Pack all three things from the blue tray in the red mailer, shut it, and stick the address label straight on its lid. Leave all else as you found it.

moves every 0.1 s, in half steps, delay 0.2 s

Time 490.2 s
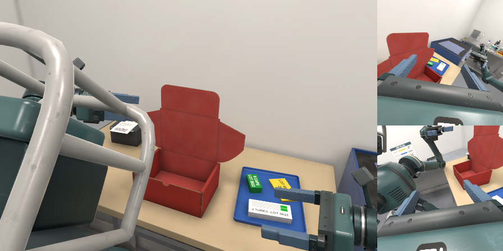C526 R537591344412519543545504589110e571636272 L470565400597516516517495402110e403627412

hold
R500496500 L500496500
R500484500e500484500 L500484500e500484500
R500468500e500468500 L500470500e500470500
R500456500e500456500 L500456500e500456500
R500448500e503450503 L500448500e498446504
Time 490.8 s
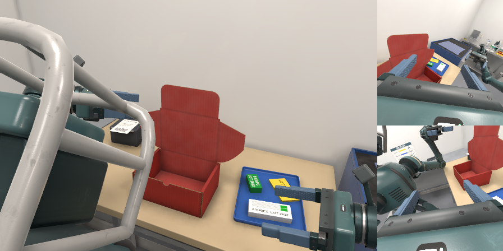C526 R537589344412519543545504589110e571635272 L470562400597516516517495402110e403625412

R500450500e503452503 L500450500e497448503
R500456500e501458501 L499456499e499456501
R500460500e500460500 L500460500e500460500
R500460500e500460500 L500460500e501460499
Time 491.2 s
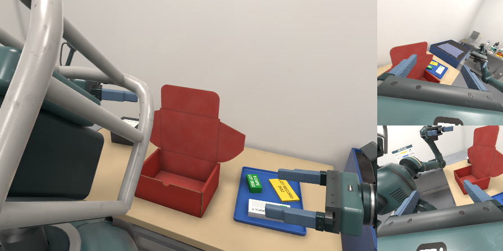C526 R537579344412519543545504589110e572625272 L470552400597516516517495402110e403615413

R500460500e500460500 L500458500e500460500
R500462500e499462499 L500462500e501462499
R500460500e500460500 L500460500e500460500
R500460500e500460500 L500460500e500460500
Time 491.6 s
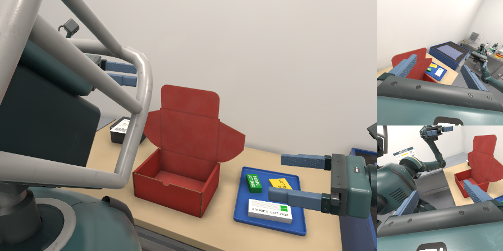C526 R537570344412519543545504589110e572617272 L470544400597516516517495402110e403606413

R500466500e497464497 L500466500e500468497
R500482500e496476496 L500482500e503484494
hold
hold
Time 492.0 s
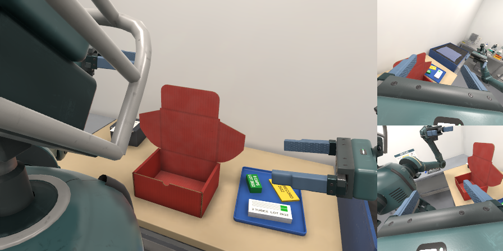C526 R537563344412519543545504589110e571608272 L470536400597516516517495402110e403599412

hold
hold
hold
B499501505
B498504518
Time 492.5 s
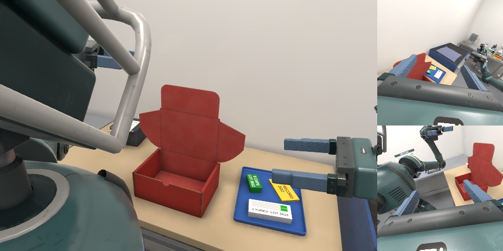C526 R537563344412519543545504589110e571607272 L470536400597516516517495402110e403598412

B496508536
B495511552
B493513563
B492514567
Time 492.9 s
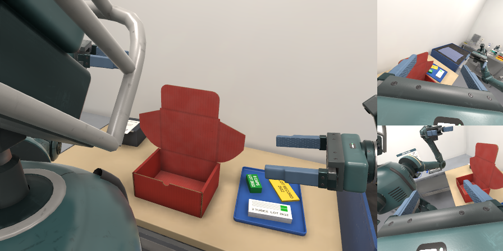C526 R533563349410519539540504591110e570607278 L464536401597516521522495402110e396598410

B492513566
B493512559
B495509547
B497506530
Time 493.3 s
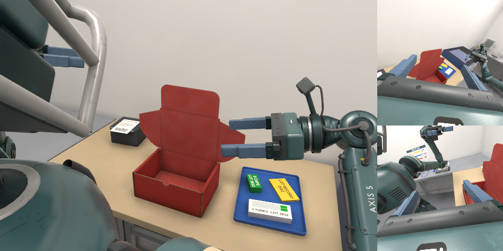C526 R515563364404519521523504597110e565607302 L437536402591516538539495408110e369598399

hold
hold
hold
hold
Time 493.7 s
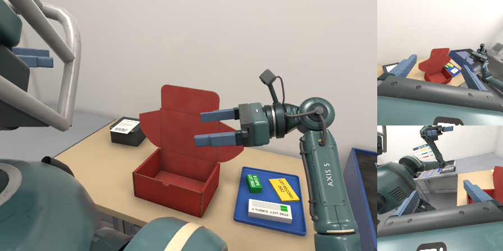C526 R504563371403519512513504599110e560607313 L423536401587516547548495413110e356598391

hold
R497508506499502496460 L506508503500506503460
R494520511498506489460 L515516505500512506460
R496542525495508477460 L525530509498520510460
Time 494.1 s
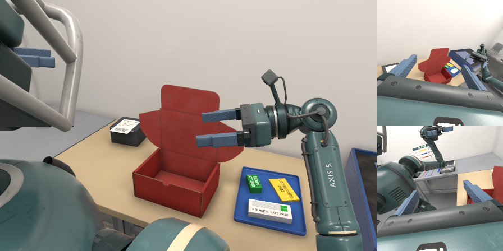C526 R505563371403519512513504599110e561607313 L424536401587516547548495412110e357598391

R501562540496510469468 L533542513497528514460
R518578554496506466500 L536548515495532515460
R536588562496502469500 L536548518497534517460
R549590564495498472500 L532546520498534518460
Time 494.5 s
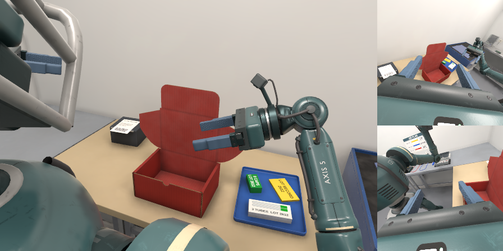C526 R504570376407533517519505598083e562605313 L428542402591522534536497407081e360602391

R557586559492494474500 L526546522498534518468
R565582546485490478500e496472531 L520542525499534520500
R568578532477486484500e505452528 L517540525499532520500e511484512
R569566515469484488500e507442529 L515536527499532520500e500474511
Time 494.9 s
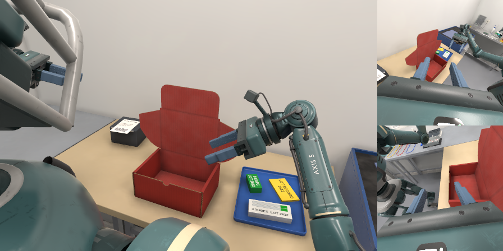C526 R514588388416552514519505598069e560602319 L435552406593535510512498401045e364605392

R569554501468486489500e503440530 L509536530501532521500e490464512
R577554494472490485500e503442524 L503534533501532521500e488456514
R589558493483494475500e505442517 L502532534502532520500e490450515
R592556496497500467500e514452498 L502530534502532520500e495446515
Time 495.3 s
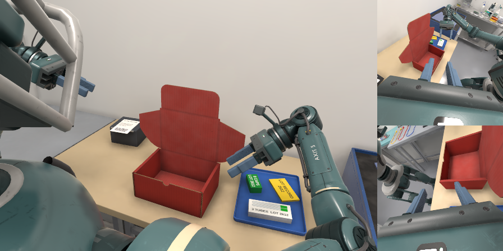C526 R528603393421561493509523597069e561592325 L438560412587549488488498401031e365600394

R584548499511504465500e521468478 L502532534502530520500e504446519
R574542500520506465500 L502532534501530521500e515448519
R569540501521506464500 L502532534501532521500e526444522
R568538503521506467500 L503532535503532521500e533446521
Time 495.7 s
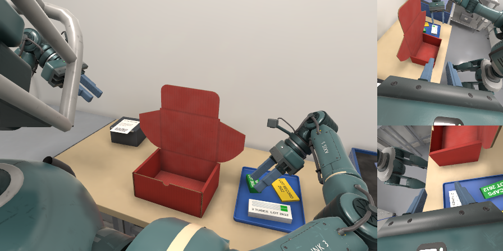C526 R546614392434575490513525596069e563582325 L439567419573561470465495406031e364589398

R564534501520506468500 L503534538503530521500e539448518
R548524502516506477500 L503538544506526524500e536436515
R531516501510504485500 L504538548513518526500
R515508502505502493500e503502492 L503530547520500522500e507440502
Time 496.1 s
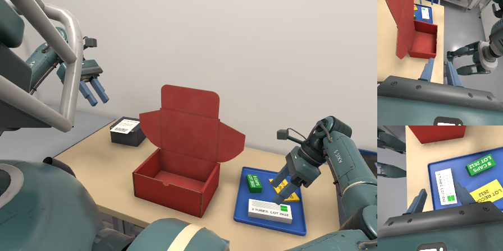C526 R560622392454589504521506598069e568582317 L439574426554571455446489417031e371578402

R506502500 L504522540523484516500e479452492
L499512528522472509500
L504508519521470505500
L504504513515476502500
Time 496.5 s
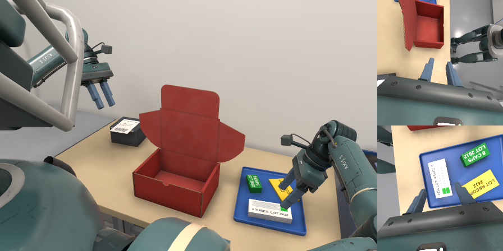C526 R564624392460591509523500597069e569582314 L440580436540584463445490417031e373566403

L503502509510484502500
L501502504506492500500
hold
L500500500
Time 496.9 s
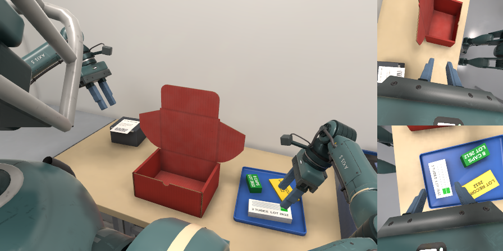C526 R564624392460591509523500597069e569582314 L440581439543588480460499408031e368566401

hold
hold
R496510501
R490520504
R483538505500498500500
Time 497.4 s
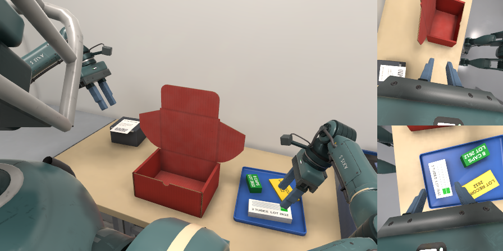C526 R564624392460591509523500597069e569582314 L440581439543588482461500408031e367566401

R476550506
R477552505
R481542504
R487530504
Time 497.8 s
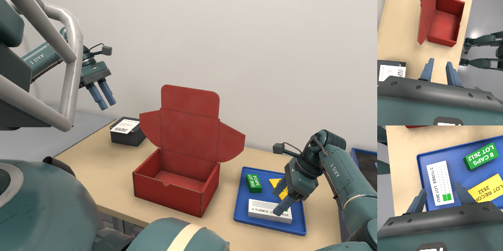C526 R560632393460591509522500597069e569585315 L440581439543588482461500408031e367566401

R489522502
R494512503
R497504500500498500500
R500500500
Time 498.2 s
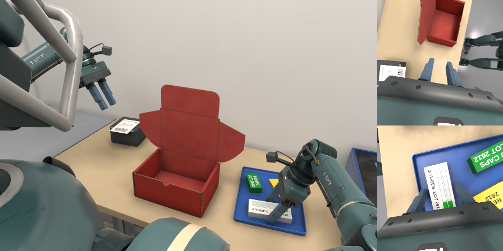C526 R557638394460591509523500597069e568588315 L440581439543588482461500408031e367566401

hold
hold
R500500500500500500482
hold
hold
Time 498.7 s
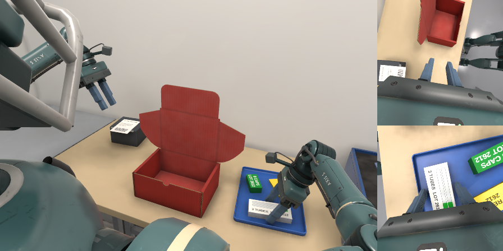C526 R557638394460591509522500598069e568588315 L440581439543588482461500408031e367566401

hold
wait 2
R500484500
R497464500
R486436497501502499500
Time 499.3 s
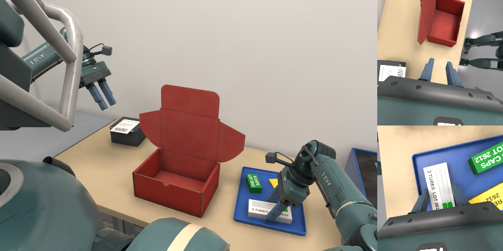C526 R557638394460591509522500598053e568588315 L440581439543588482461500408031e367566401

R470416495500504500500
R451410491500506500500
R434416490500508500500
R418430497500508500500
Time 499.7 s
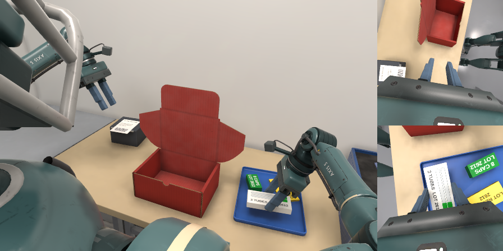C526 R554627393460591509523500597054e569584314 L440581439543588482461500408031e367566401

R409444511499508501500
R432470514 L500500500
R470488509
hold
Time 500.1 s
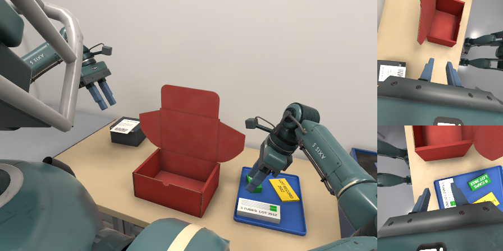C526 R538612393461592512529500596051e569580315 L440581439543588482461500408031e367566401

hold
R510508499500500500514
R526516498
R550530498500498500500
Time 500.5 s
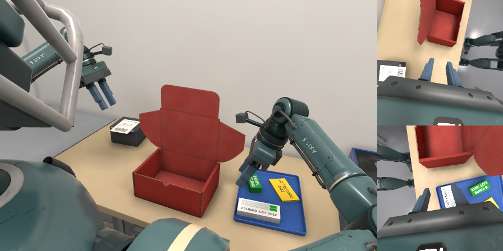C526 R535610394461591512529500596051e569579316 L440581439543588482461500408031e367566401

R570540496
R577548494500498500500
R574546494
R558534495501498499500
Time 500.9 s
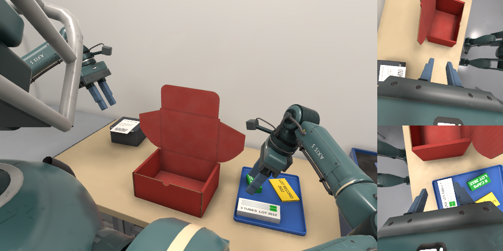C526 R544615394461591511528500596065e569581314 L440581439543588482461500408031e367566401

R538522497
R517512498
R506504500
hold
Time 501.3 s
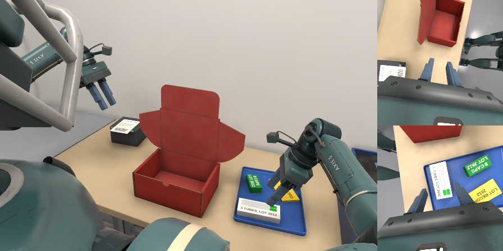C526 R556623393461591511527500596065e570583312 L440581439543588482461500408031e367566401

hold
hold
R496510501
R491522503
R483540505
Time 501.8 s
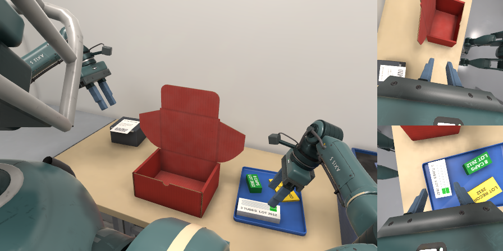C526 R556623393461591511527500596065e570583312 L440581439543588482461500408031e367566401

R479552506
R479552506
R483542505
R487530504
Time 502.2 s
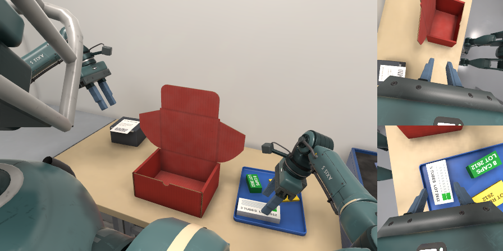C526 R553632394461591511527500596065e569586313 L440581439543588482461500408031e367566401

R489524502
hold
R499504501
hold
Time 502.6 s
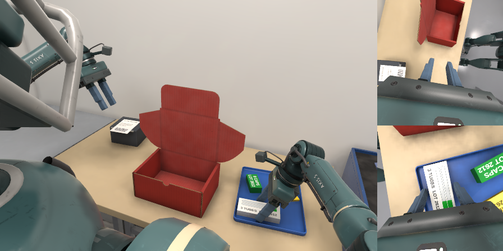C526 R550638394461591511527500596065e568589313 L440581439543588482461500408031e367566401

R500500500500500500486
hold
hold
hold
hold
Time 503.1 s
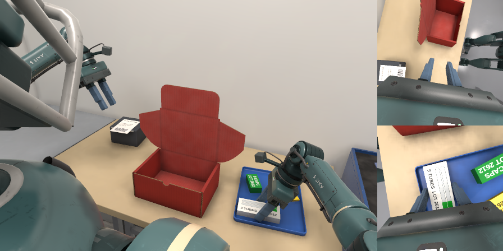C526 R550638395461591511527500596054e568590313 L440581439543588482461500408031e367566401

hold
R500486500
R499466499
R493438498
R483416494500502500500
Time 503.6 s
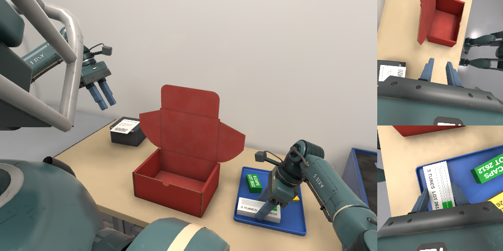C526 R550637395461591511527500596053e568589313 L440581439543588482461500408031e367566401

R471406489500504500500
R455408487499506501500
R436424499499506501500
R420442514500506500500
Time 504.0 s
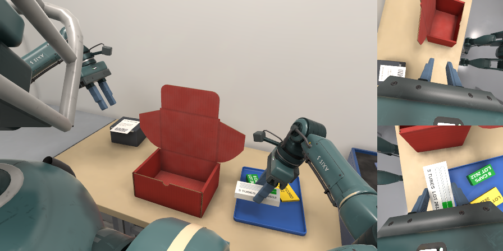C526 R546620393462592512529500596053e570584312 L440581439543588482461500408031e367566401

R408468531500506500500
R405488542
R403500546500504500500
R403502549500504500500
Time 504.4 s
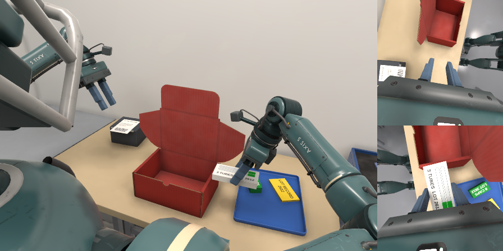C526 R529609396462592514534500594053e568580317 L440581439543588482461500408031e367566401

R403502549501504501500e458494561
R405502547501504501500
R408502545500506500500
R414502542
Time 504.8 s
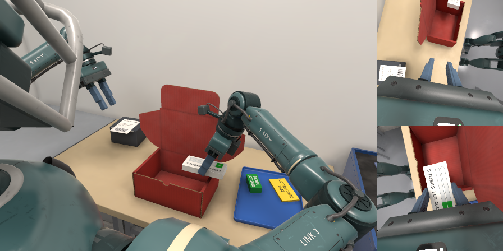C526 R509610407462591515536500593053e560580331 L440581439543588482461500408031e367566401

R435500533
R460500521501502501500
R481500509
hold
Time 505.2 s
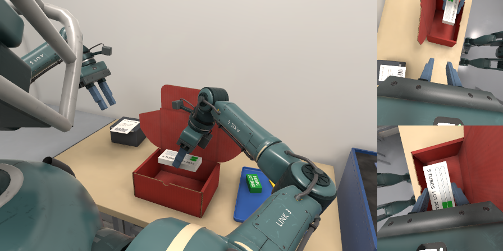C526 R493610414463592515538500592053e549578342 L440581439543588482461500408031e367566401

hold
hold
hold
R501516504
R501538510
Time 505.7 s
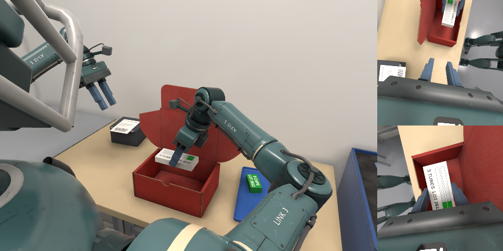C526 R492610415462591516539500592053e548579343 L440581439543588482461500408031e367566401

R502570511
R501592510
R501600504
R501590501501500499500
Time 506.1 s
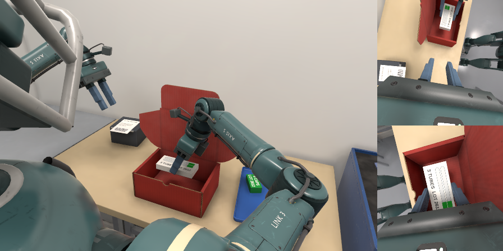C526 R492620417462591515539501592053e547582343 L440581439543588482461500408031e367566401

R500566500
R500542500
R500520500
R500506500500500500513
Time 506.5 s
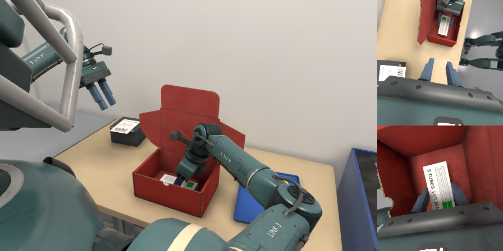C526 R492637417463591516539500592053e546591342 L440581439543588482461500408031e367566401

hold
hold
hold
hold
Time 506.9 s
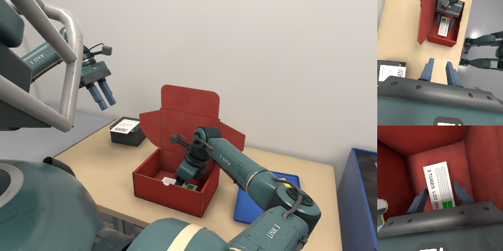C526 R492638417463591516539500592066e546592342 L440581439543588482461500408031e367566401

hold
R500486500
R500466500
R500434500
R501410499
R503394500500502500500
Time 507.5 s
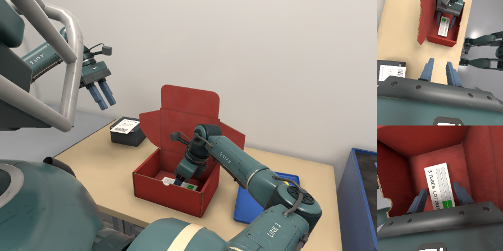C526 R492635418463591516539500592066e546590342 L440581439543588482461500408031e367566401

R512398495500506500506
R539426480500516500500
R569460463500528500500
R589484455500536503500
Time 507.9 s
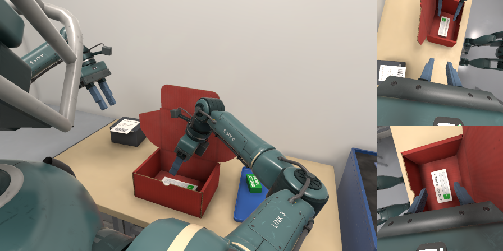C526 R493615417463591517541500591069e548581343 L440581439543588482461500408031e367566401

R591494454500538503500
R592500455500538500500
R592502458500536500500
R596504465501536501500
